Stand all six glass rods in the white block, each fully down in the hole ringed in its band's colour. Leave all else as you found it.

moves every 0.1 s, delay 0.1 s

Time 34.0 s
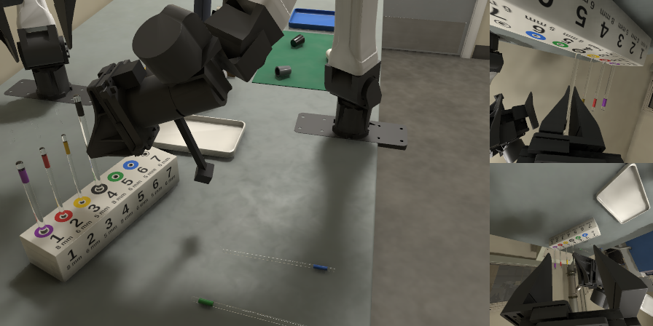C538 R419583416530587460582498557075 L443598377407536512487500401006

L501506499
hold
hold
L500509499500499500500
L499516500
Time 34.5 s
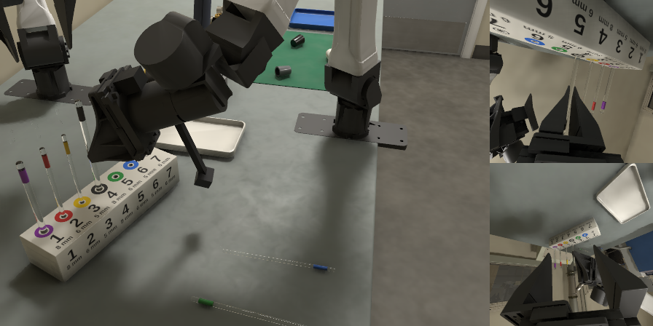C538 R419583416530587460582498557075 L443599377407536512487500401006

L500521500
L500520500501499499500
L500518500
L500515500
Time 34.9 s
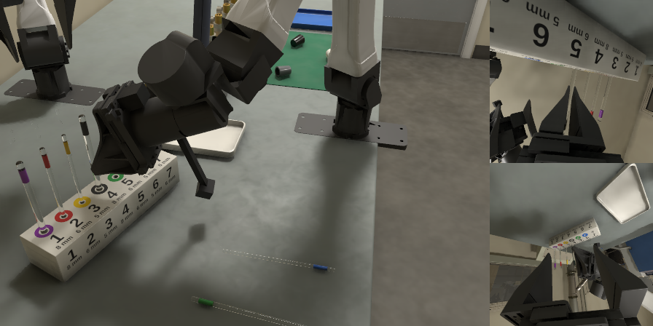C538 R419583416530587460582498557075 L443606377407536512487500401006

L500511500
hold
hold
L501505500501500499511
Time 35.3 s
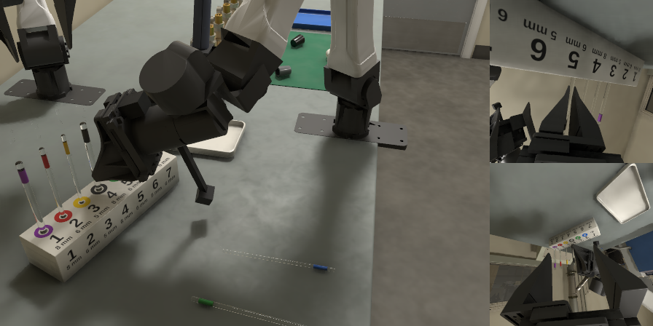C538 R419583416530587460582498557075 L442608377407535512487500401006

L502501500500500500500
L509499501
L519497498500500499500
L528496490498499494500
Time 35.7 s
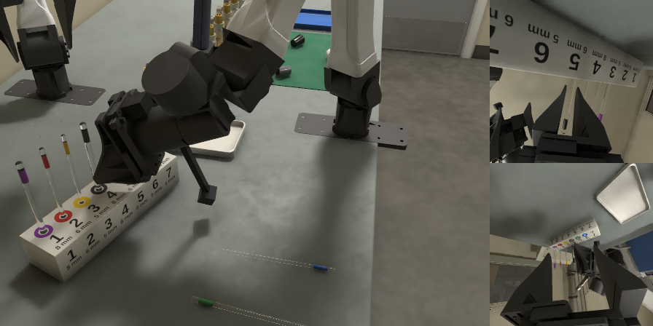C538 R419583416530587460582498557075 L445608377407536512487501401017

L531497483496498488500
L532501480495499482500
L532504477495499479504
L532507474494499475500
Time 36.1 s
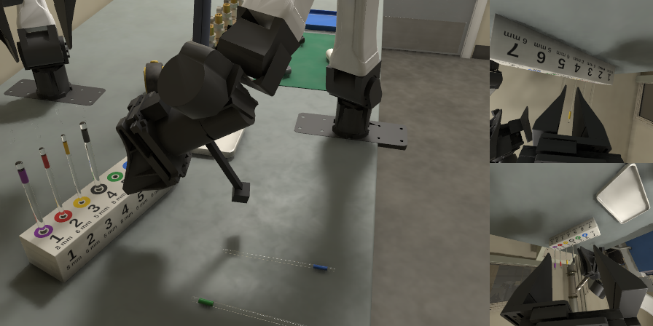C538 R419583416530587460582498557075 L456609371415552508489498401017

L532511472493500470503
L532514471493501467500
L534513469494502467503
L537511468495502466500
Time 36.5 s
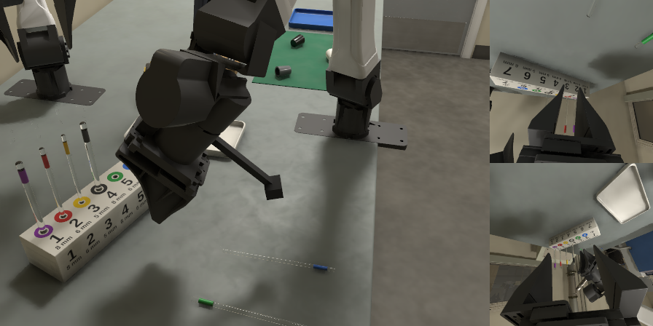C538 R419583416530587460582498557075 L468612360441580502487493401027

L537508470495504466503
L537506470495504466500
L537506469496505466503
L537506467496504466500
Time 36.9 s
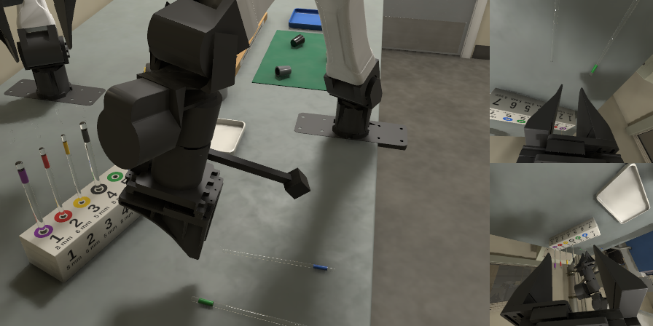C538 R419583416530587460582498557075 L481615349481598497479493403033

L535507469497505466500
L534506472497505469500
L530504477498505473500
L521505483499503481500
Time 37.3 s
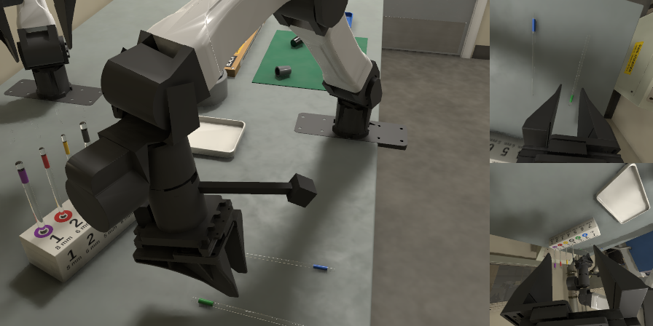C538 R419583416530587460582498557075 L494617337523597492471499404033

L512508489499502490500
L506507495500501496500
L503504498500500498500
hold
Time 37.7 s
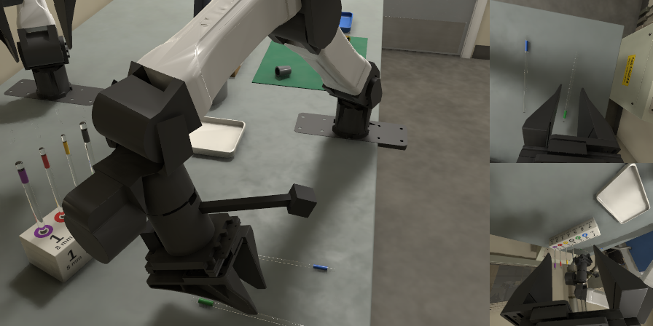C538 R419583416530587460582498557075 L498619334534593490468501405033

hold
L502508499501501499492
L503514499501501498484
L503517500
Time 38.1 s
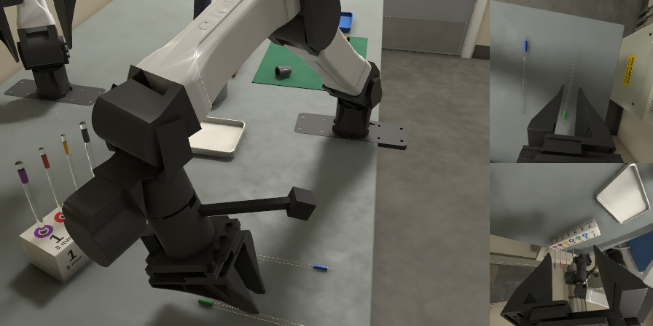C538 R419583416530587460582498557075 L498621333535593490468502405017

L502516500
L502513500
L502511500
L503508500
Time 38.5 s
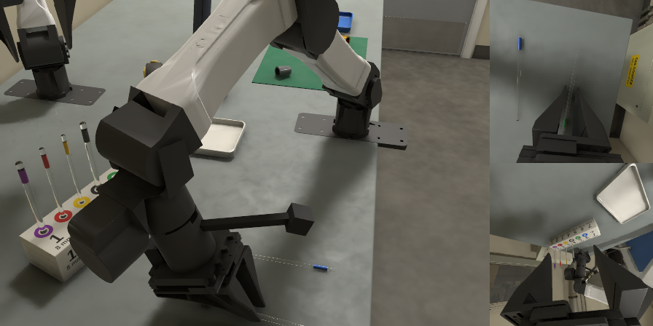C538 R419583416530587460582498557075 L498625334535593490467502405017

hold
L502505500500500499482
hold
hold
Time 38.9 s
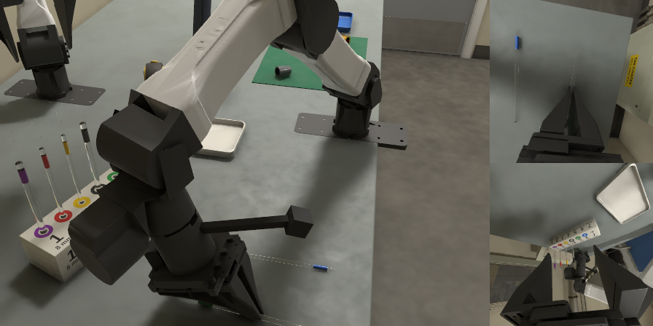C538 R419583416530587460582498557075 L498625333535593489467501406005

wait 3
L500496501
L497486503500500502500
L489475513499498511500
L478468526498496521500
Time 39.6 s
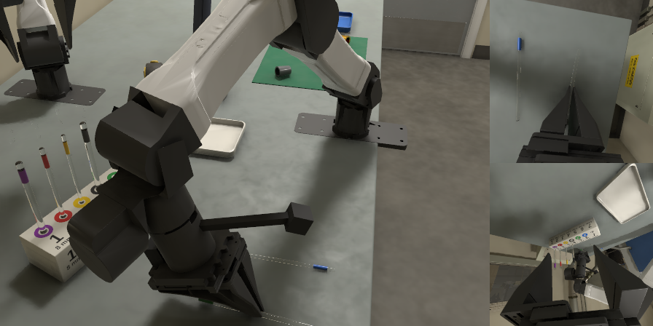C538 R419583416530587460582498557075 L498623334536593489467502406005

L471466536500495528500
L469470538504495531500
L468478537507496532500
L464484537508497532500
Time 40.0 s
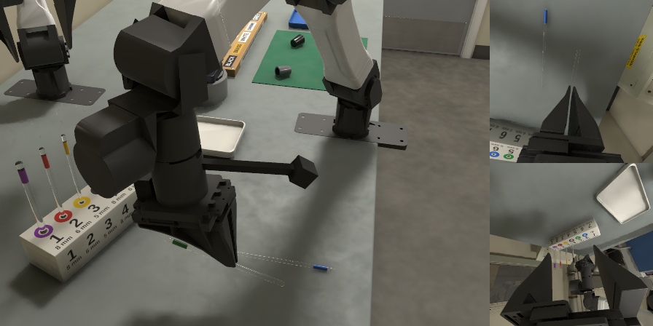C538 R419583416530587460582498557075 L489613345505600492474493404005

L460486537508496532500
L457484538507495532500
L458480541508496533500
L463476542509497532500
